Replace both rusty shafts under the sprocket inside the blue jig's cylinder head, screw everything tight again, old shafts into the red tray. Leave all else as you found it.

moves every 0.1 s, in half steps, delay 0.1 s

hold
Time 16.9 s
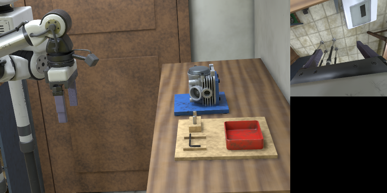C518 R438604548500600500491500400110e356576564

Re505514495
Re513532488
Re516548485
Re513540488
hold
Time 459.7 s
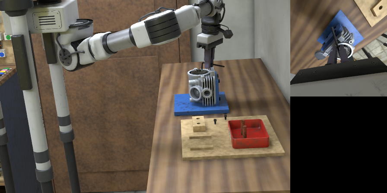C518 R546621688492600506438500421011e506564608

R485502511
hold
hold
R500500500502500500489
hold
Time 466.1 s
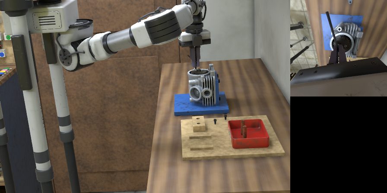C518 R537620692499600500600501499004e505561608

R500502500500612500500
R500502500500612500500e500496502
R500502500500612500500e502508498
R500502500500612500500
R500502500500614500500e500504498
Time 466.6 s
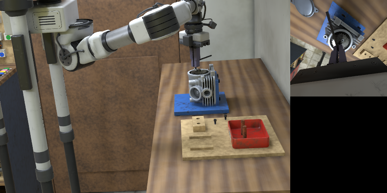C518 R537620692500600500549500413004e505560608

R500502500500614500500
R500502500500612500500e500504498
R500502500502612500500e503512497
R500502500502612500500
R500502500500612500500e500504498
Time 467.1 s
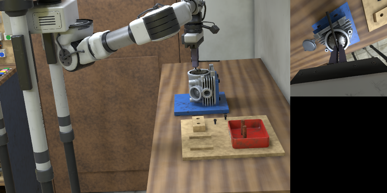C518 R537620692500600500448500415004e505561608

R500502500500612500500
R500500500500604500500
R500494500500566500500
R500490500500516500500
R500490500500454500500
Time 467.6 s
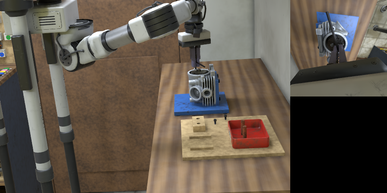C518 R537620692500600500402500479004e504559608

R500496500500406500500
R502500500500386500500e513536499
R500500500500384500500e510530500
R500500500500384500500e504514499
R500500500500382500500
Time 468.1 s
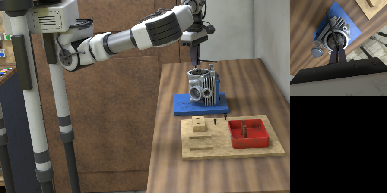C518 R537619692499600501446500416004e507566608

R500500500498382500500e508522502
R500500500500382500500
R500500500500382500500e508526502
R500500500500384500500
R500500500500384500500e506524501
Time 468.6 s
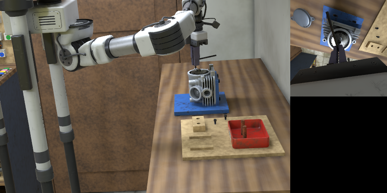C518 R537619692499600500560501420004e509574608

R500502500500382500500
R500500500500382500500e500494502
R500500502500382500500e497486497
R500498500500382498500
R500500500500382500500e500500500
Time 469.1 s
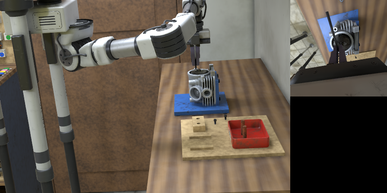C518 R537619692499600500599501517004e510576608

R500500500500382500500e497488497
R500500500500384500500e500500500
R500500500500384500500e503512503
R500500500500382500500e498492500
R500500500502382500500e498494500
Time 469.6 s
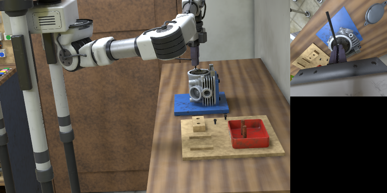C518 R537619692500600500540500592004e510576608

R500500500502382500500e502510500
R500500500500382500500e500500500
R500500500500390500500e498486502
R500502500500432500500
R500504500500476500500
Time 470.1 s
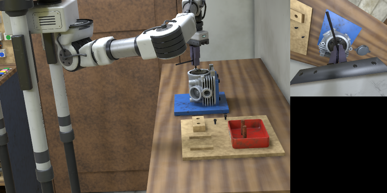C518 R537619692500600500438500578004e509574608

R500508500
R500508500
R500506500500500500500
hold
hold
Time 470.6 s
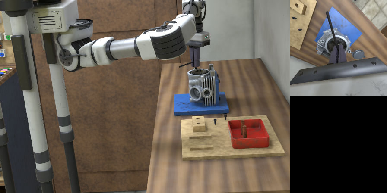C518 R537620692499600500430500571004e509575608

R500502500500548500500e497488497
R500502500500598500500
R500502500500616500500e492472498
R500502500500616500500
R500502500500618500500e492468500
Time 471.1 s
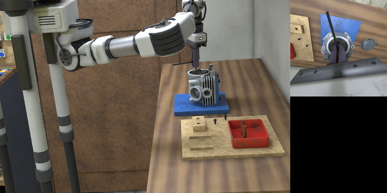C518 R537620692500600500490500600004e508570607

R500502500500618500500
R500502500500618500500e491468502
R500502500500616500500e490464506
R500502500500616502500e489460506
R500502500500618502500e495482503
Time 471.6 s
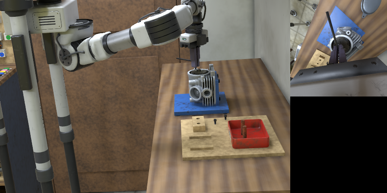C518 R537620692500600500578500563004e506563608

R500502500500618500500e500500500
R500502500500618500500e502502502
R500502500500618500500e502508498
R500502500500618500500
R500502500500616500500e502504500
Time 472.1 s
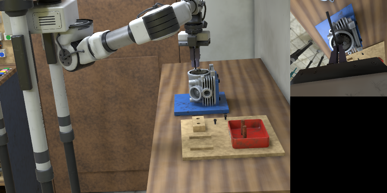C518 R537621692500600500591500459004e505561608

R500502500500616500500
R500502500500618500500e500500500
R500502500502618500500e502510498
R500502500502618500500
R500502500500618500500e500504498
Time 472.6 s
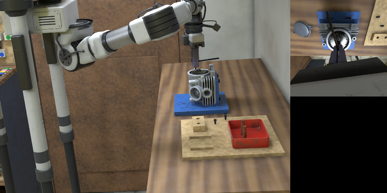C518 R537621692500600500505500400004e505561608

R500502500500616500500
R500502500500616500500e502504500
R500502500500618500500e502506498
R500500500500610500500
R500494500500568500500
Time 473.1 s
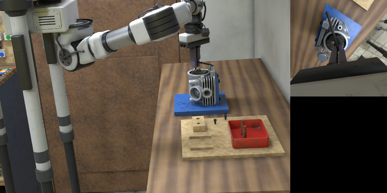C518 R537621692500600500409500460004e505560608

R500490500500516500500
R500490500500456500500
R500496500500408500500e509526498
R502500500500386500500
R500500500500382500500e509530498
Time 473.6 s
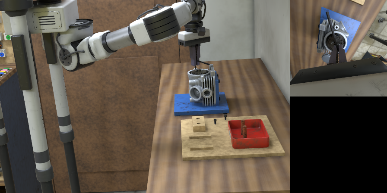C518 R537619692500600500416500446004e506562608

R500500500500382500500e504512501
R500500500500384500500
R500500500500384500500e508524502
R500500500500382500500
R500500500500382500500e509528504
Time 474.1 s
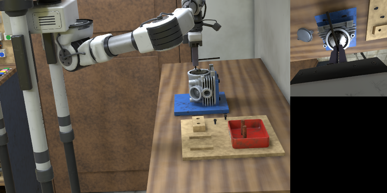C518 R537619692500600500520501402004e508571607

R500500500498382500500
R500500500500382500500e507526504
R500502502500382500500e505520503
R500500500500382500500e498492500
R500500500500382500500e497488497
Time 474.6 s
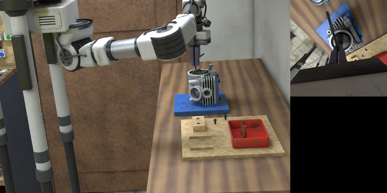C518 R537619692499600500597501475004e510575608

R500498500500384500500
R500500500500384500500e502502502
R500500500500382500500e497488497
R500500500500382500500e500500500
R500500500502382500500e502512500
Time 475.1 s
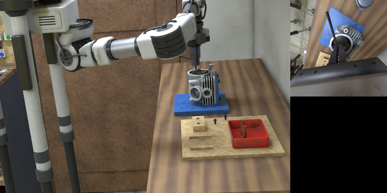C518 R537619692499600500575501567004e509574608

R500500500502382500500e497492497
R500500500500382500500e498490500
R498500500500382500500
R500500500500382500500e506526501
R502500500500392500500
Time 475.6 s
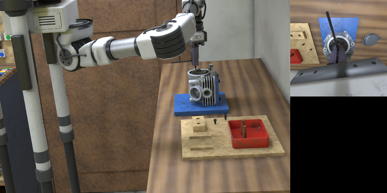C518 R537619692499600500463500593004e510577608

R500502500500432500500
R500506502500474500500
R500508500
R500508500
hold
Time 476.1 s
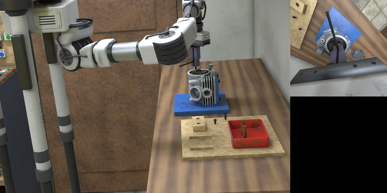C518 R537620692500600500429500570004e511580609

hold
R500502500
hold
R500502500502508500500e498494500
R500502500500548500500e497486497
R500502500500592500500
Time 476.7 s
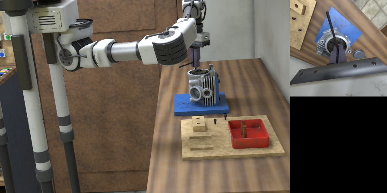C518 R537621692500600500440500580004e510579608

R500502500500614500500e495478497
R500502500500618500500
R500502500500618500500e494474499
R500502500500618500500e492468498
R500502500500618500500
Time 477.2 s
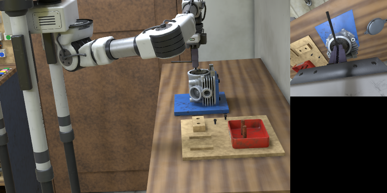C518 R537621692500600500543500590004e509572608

R500502500500616500500e494474501
R500502500500616502500e493470503
R500502500500618502500
R500502500500618500500e491468502
R500502500500618500500
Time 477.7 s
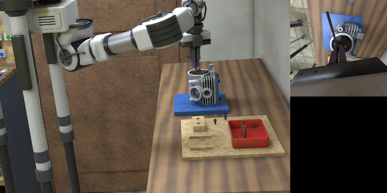C518 R537621692500600500600500503004e507564608

R500502500500618500500e489464504
R500502500500616500500e496488501
R500502500500616500500
R500502500500618500500e502506500
R500502500500618500500e502508498
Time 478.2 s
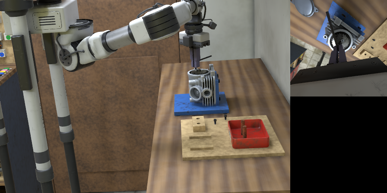C518 R537621692500600500548500412004e505561608

R500502500500618500500
R500502500502618500500e500504498
R500502500500616500500
R500502500500616500500e502508498
R500502500500618500500
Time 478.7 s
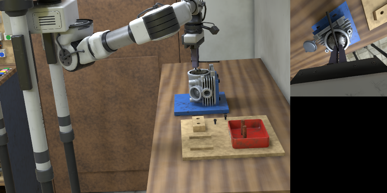C518 R537621692500600500453500412004e505560608

R500502500500618500500
R500500500500610500500
R500494500500568500500
R500490500500516500500
R500490500500454500500
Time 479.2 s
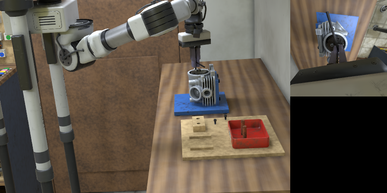C518 R537620692499600500403499475004e504557609

R500496500500408500500e509528496
R500500500500388500500
R500500500500384500500e511534496
R500500500500382500500
R500500500500382500500e504516499
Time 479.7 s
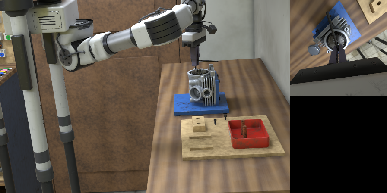C518 R537619692500600500467500405004e507566608

R500500500500382500500e503510503
R500500500500382500500
R500500500500382500500e508530500
R502500500500384500500
R500500500500384500500e506526499
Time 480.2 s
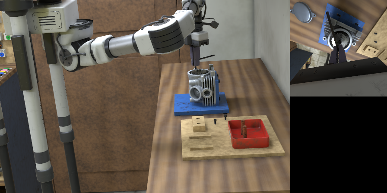C518 R537619692499600500569501428004e509572608

R500500500500382500500
R500500500500382500500e507522506
R500502502500382500500e500494502
R500500502500382498500e497488497
R500498500500382498500e500506498
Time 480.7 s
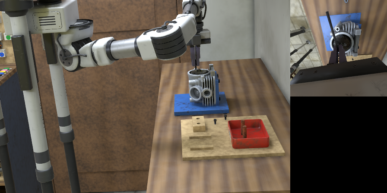C518 R537619692499600500598501519004e510575608

R500500498500382500500e503512503
R500502500500382500500e498492500
R500500500500382500500e498492500
R500498500500382500500
R500500500500384500500e500500500
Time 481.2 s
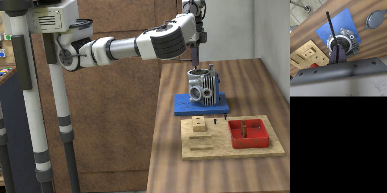C518 R537619692500600500516500599004e510577608

R500502500500384500500e496482499
R500498500500382500500
R500500500500390500500e504520501
R500504500500432500500
R500504500500474500500
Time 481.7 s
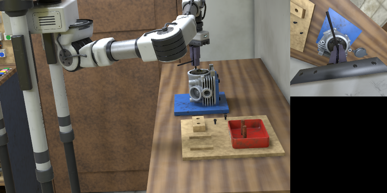C518 R537620692500600500432500573004e510577608

R500506500
R500508500
hold
R500504500
hold
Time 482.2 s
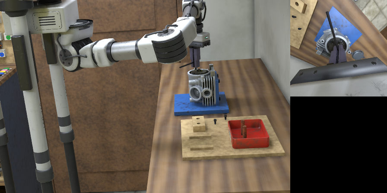C518 R537621692500600500428500569004e510578608

hold
R500502500500550500500e498488500
R500502500500598500500
R500502500500616500500e493476494
R500502500500618500500
R500502500500618500500e494472501
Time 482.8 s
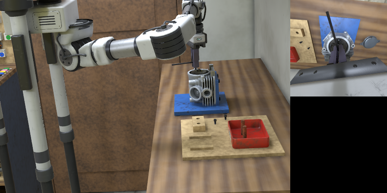C518 R537621692500600500500500600004e509574608

R500502500500618500500
R500502500500618500500e493470503
R500502500500616502500e491464502
R500502500500616502500
R500502500500618500500e491468502
